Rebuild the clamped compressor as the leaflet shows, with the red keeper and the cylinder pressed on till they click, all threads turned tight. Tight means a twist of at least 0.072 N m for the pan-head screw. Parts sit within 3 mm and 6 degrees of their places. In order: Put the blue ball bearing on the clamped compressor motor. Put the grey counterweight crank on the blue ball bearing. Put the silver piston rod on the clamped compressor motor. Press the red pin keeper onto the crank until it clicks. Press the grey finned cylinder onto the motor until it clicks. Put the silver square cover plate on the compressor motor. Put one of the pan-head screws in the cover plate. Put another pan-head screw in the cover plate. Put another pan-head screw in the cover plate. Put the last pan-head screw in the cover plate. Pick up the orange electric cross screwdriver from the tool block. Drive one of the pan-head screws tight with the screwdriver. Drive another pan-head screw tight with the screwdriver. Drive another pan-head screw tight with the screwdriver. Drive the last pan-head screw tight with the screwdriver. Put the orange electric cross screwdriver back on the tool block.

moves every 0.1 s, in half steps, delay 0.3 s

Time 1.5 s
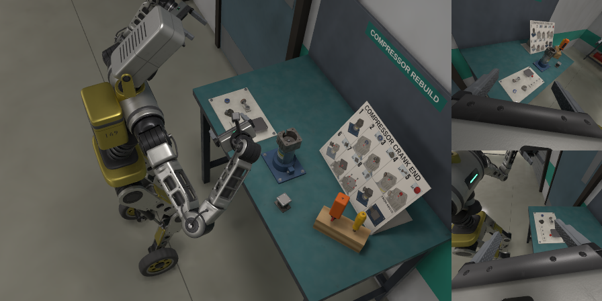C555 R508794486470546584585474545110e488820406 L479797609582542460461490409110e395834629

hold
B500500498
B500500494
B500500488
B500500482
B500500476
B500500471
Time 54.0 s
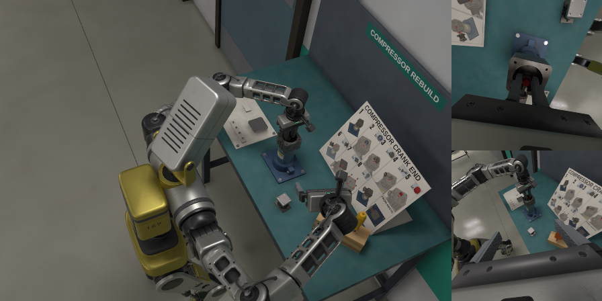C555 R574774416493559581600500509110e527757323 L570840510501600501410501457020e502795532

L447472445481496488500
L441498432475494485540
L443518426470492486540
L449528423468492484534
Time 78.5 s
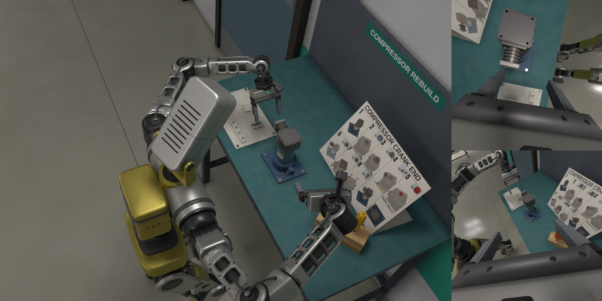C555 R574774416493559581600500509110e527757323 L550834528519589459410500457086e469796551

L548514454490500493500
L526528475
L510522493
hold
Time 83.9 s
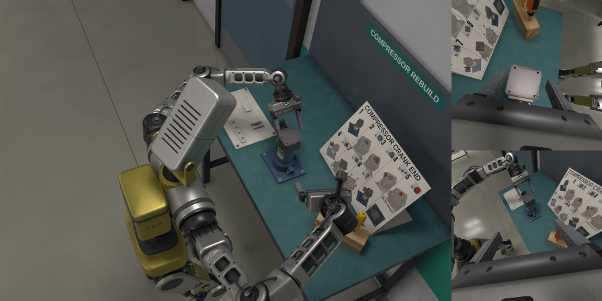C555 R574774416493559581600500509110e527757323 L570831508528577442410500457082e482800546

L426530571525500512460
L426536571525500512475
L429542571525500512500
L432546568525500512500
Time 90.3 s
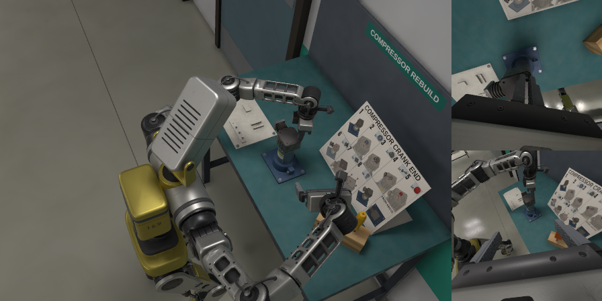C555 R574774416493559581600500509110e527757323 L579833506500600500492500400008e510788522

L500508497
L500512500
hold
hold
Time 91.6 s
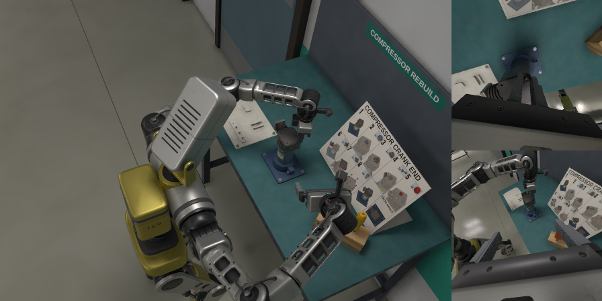C555 R574774416493559581600500509110e527757323 L579836505500600500493500400016e509790522

L446454540500522500500
L430472552500530500500
L422494558500536500505
L419514558500536500500
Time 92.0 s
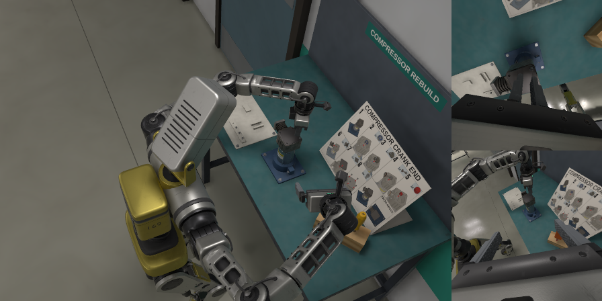C555 R574774416493559581600500509110e527757323 L574828509500600500486500401016e507787525

L420532557500536500500
L424546555499536501500
L430556552500534503500
L435562546501534501500
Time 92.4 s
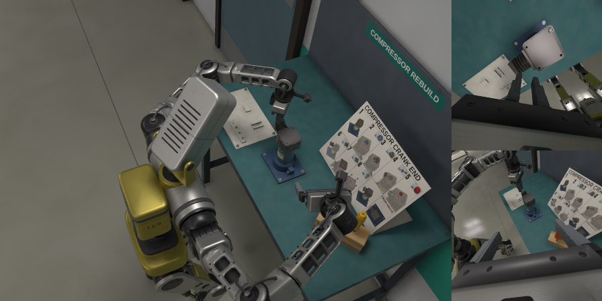C555 R574774416493559581600500509110e527757323 L557828521501600500460501408021e491788540

L438570543500536500500
L442576542500536500500e436522519
L446578540500534500500
L450582536500534500500
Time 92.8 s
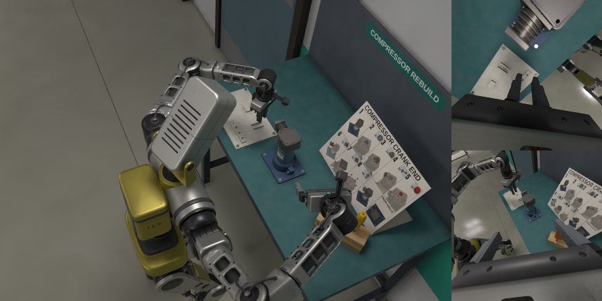C555 R574774416493559581600500509110e527757323 L542841532501600501437501422021e474794549

L456584533499534501500
L462584530500534500500
L470574524500528500500
L479556514500516500500
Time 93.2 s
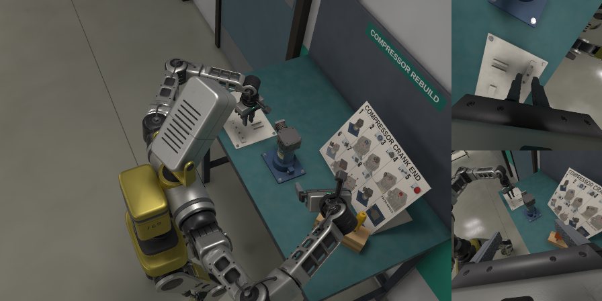C555 R574774416493559581600500509110e527757323 L530859541501600500419500442021e460800553

L490534507500506500500
L496514502
hold
L500500500
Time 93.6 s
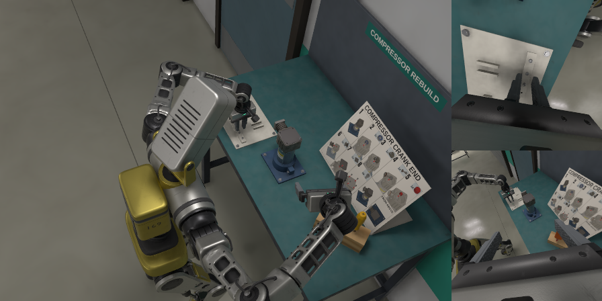C555 R574774416493559581600500509110e527757323 L524874545500600500410500457021e453804553

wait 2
L500514500
L500530500
L500532500
L500524500
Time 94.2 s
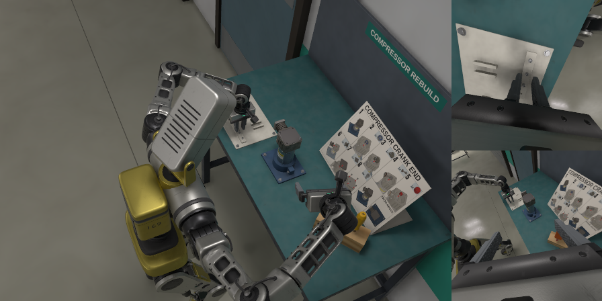C555 R574774416493559581600500509110e527757323 L524875545500600500410500457021e453804553

L500512500
L500504500
hold
hold
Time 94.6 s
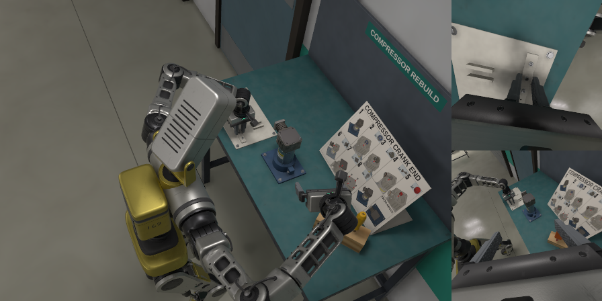C555 R574774416493559581600500509110e527757323 L524880545500600500410500457021e454807553

L501500501500500500479
hold
L501500499
hold
hold
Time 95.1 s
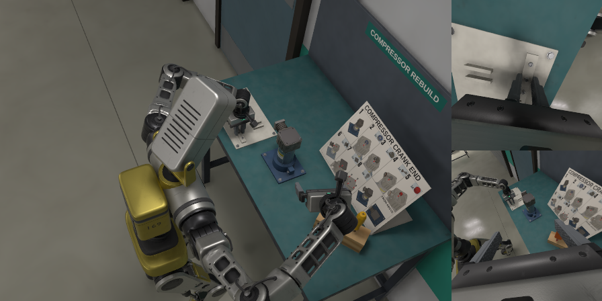C555 R574774416493559581600500509110e527757323 L524881545500600500410500457008e454807553

hold
L500486500
L500470500
L501450499500492500500
L504436496500482500500
L511426491500474500500e503472503
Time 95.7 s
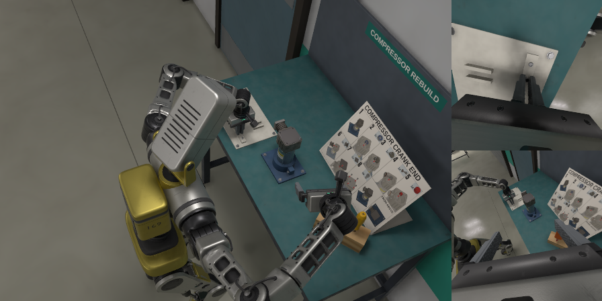C555 R574774416493559581600500509110e527757323 L524880545500600500410500457008e454806553

L515422484500468500500
L522422479500466500500
L529424475500466500500
L534430469499464501500
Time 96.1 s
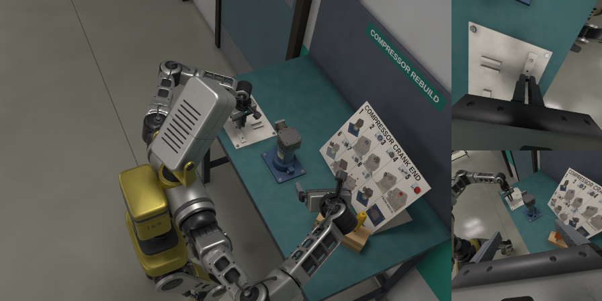C555 R574774416493559581600500509110e527757323 L525867544501600500416501446008e454802553

L538434465499464501500
L544440462500466500500
L547444459500466500500
L551450454500464500500
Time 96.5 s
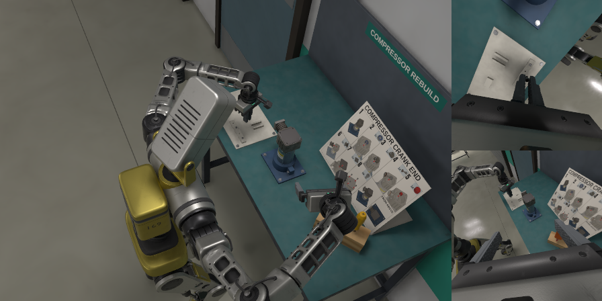C555 R574774416493559581600500509110e527757323 L531850539501600500433500426008e460798553

L553456451500464500500
L556462448500466500500
L557468447500466500500
L557480447501466499500
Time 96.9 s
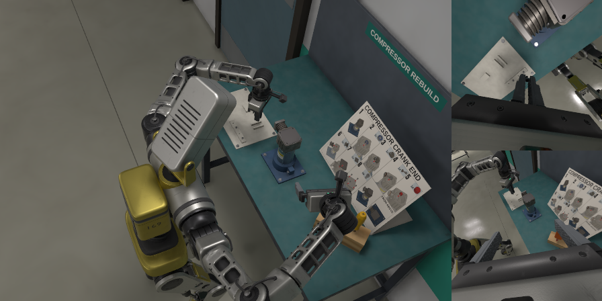C555 R574774416493559581600500509110e527757323 L541837530500600500455500411008e473793550

L555492450501468499500
L542506463499478499500e539492473
L527516476499488499500
L512514490500494500500
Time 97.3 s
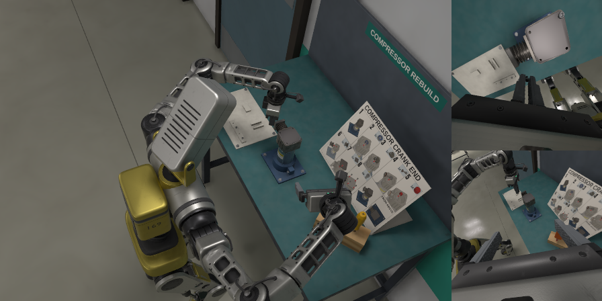C555 R574774416493559581600500509110e527757323 L554830518500600500480500402008e487790543

hold
L500502500
L500500500
hold
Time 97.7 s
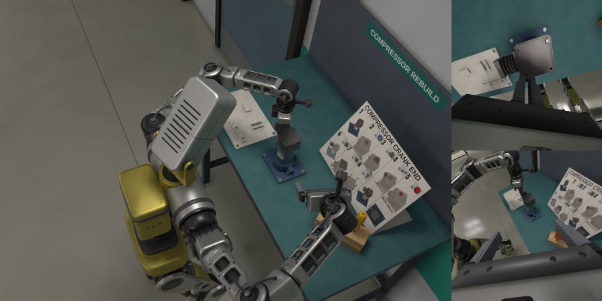C555 R574774416493559581600500509110e527757323 L561832512501600500492500400008e494789538

hold
L500502500
L499506501
L499510501
L500508500
L500506500
L499506499
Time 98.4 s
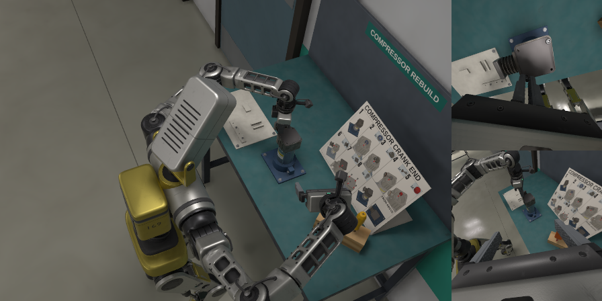C555 R574774416493559581600500509110e527757323 L561833512500600500492500400008e494789538

L500510500
L500512500
L500508500
hold
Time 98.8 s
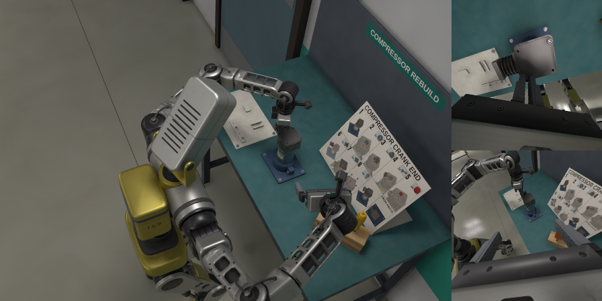C555 R574774416493559581600500509110e527757323 L560835512500600500492500400008e494790538

hold
L500504500500498500510
L500504500500498500508
L500502500500500500500
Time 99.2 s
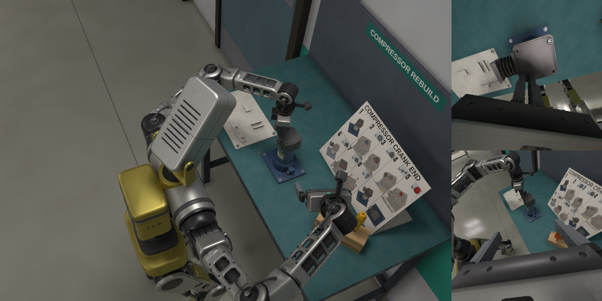C555 R574774416493559581600500509110e527757323 L561836512501600500492500400008e494791538

hold
L500494500
L500482500
L493468507500506500500
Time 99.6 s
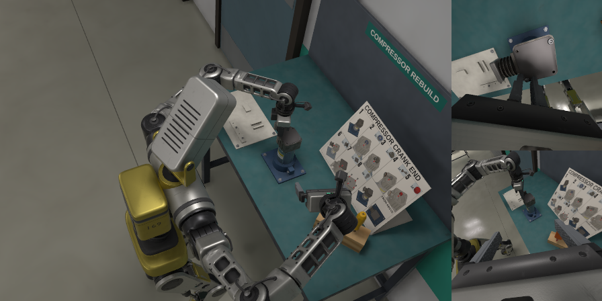C555 R574774416493559581600500509110e527757323 L561836512501600500492500400016e494791538

L480458522500514500500
L465470538500524500500
L452502549500532500500
L447530554500534500505
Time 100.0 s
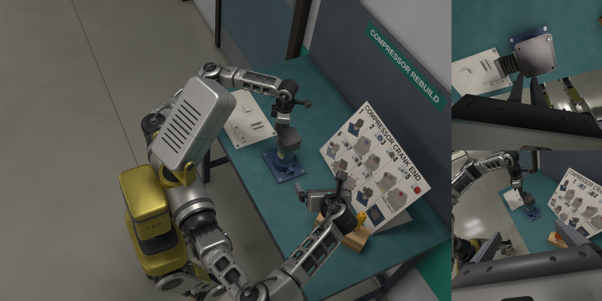C555 R574774416493559581600500509110e527757323 L559832513500600500489500401016e493789539

L447544554500534500500
L450548551500534500500
L451552550501534501500
L452554549501536501500
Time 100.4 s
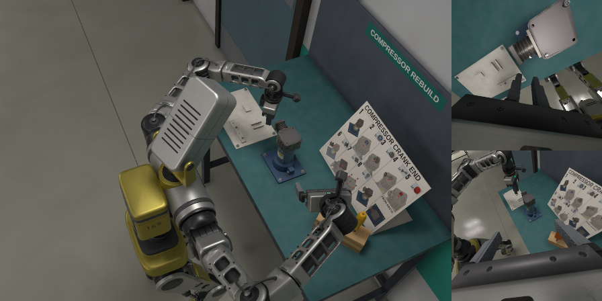C555 R574774416493559581600500509110e527757323 L549833524501600500466500406021e483790545

L454556547500536500500
L455558546500534500500
L456560544500534500500
L458562543500536500500
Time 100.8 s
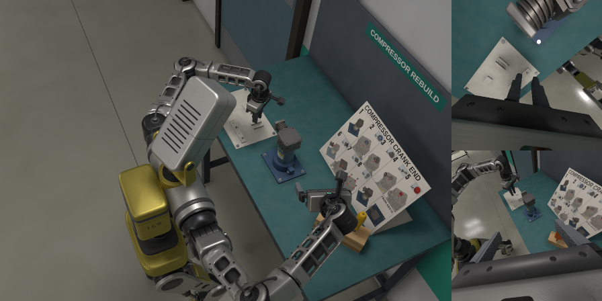C555 R574774416493559581600500509110e527757323 L539843534501600501445501416021e469795551

L458562543500536500500
L460562540500534500500
L466564537501532501500
L473558529501526501500
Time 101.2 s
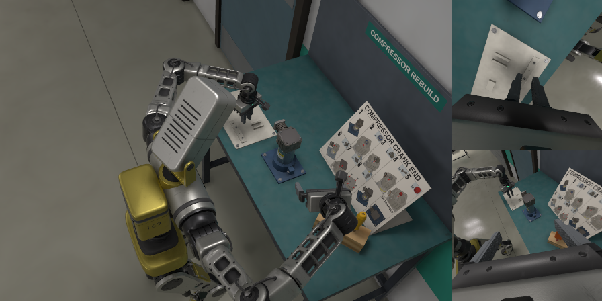C555 R574774416493559581600500509110e527757323 L528858545501600500423501437021e457800553

L481548521500518500500
L489532509
L496514504500502500500
hold
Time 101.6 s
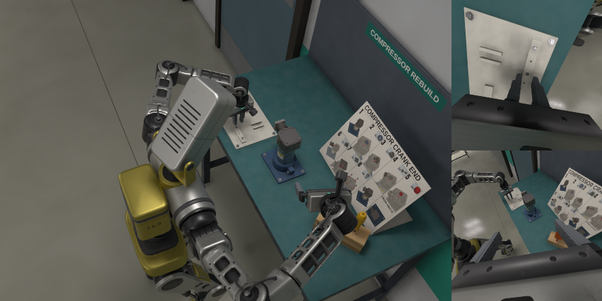C555 R574774416493559581600500509110e527757323 L521872552500600500411500455021e450803553

L500498500
hold
hold
hold
L501514499
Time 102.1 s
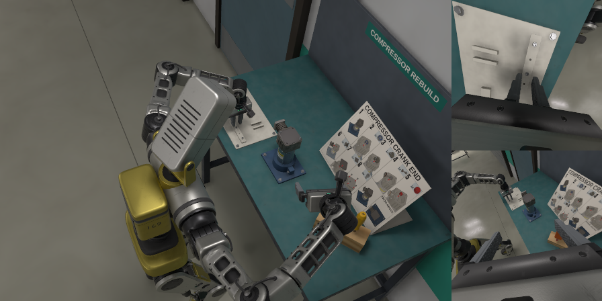C555 R574774416493559581600500509110e527757323 L520875553500600500410500457021e450804553

L501528499
L500532497
L500526500
L500514500
hold
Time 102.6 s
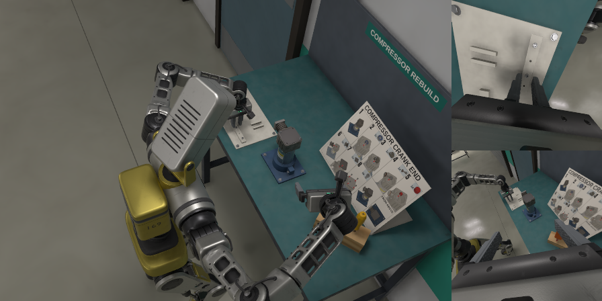C555 R574774416493559581600500509110e527757323 L520877553500600500410500457021e450805553

hold
L500500500500500500479
hold
hold
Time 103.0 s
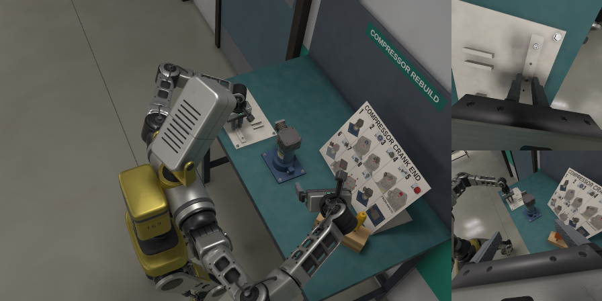C555 R574774416493559581600500509110e527757323 L520881552500600500410500457021e451806553

hold
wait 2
L500486500
L498470496e493486502
L493454478500492500500e489476503
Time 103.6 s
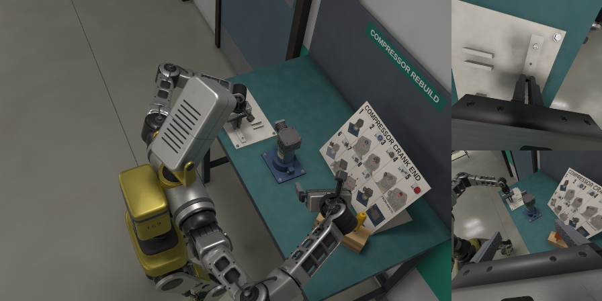C555 R574774416493559581600500509110e527757323 L520881552500600500410500457008e451806553

L488444457500484500500e485480502
L489438438500474500500e487482502
L494434424499468501500e499486501
L504434416499466501500e518490501
